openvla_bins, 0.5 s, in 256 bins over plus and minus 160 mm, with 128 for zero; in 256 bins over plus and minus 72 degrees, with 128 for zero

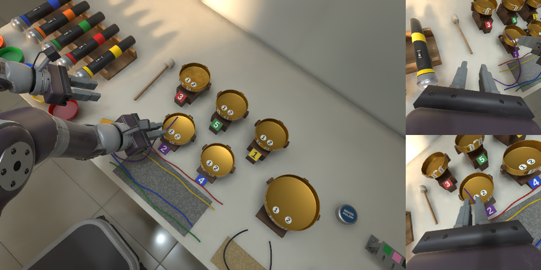R -124 -14 721, 55 -13 82, 45 88 -16, 13. L -311 -125 723, 65 4 76, 36 87 -35, 30. Camera 749, 10 -40 -91

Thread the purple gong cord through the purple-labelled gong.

142 122 127 109 96 140 34 128 128 128 128 128 128 81
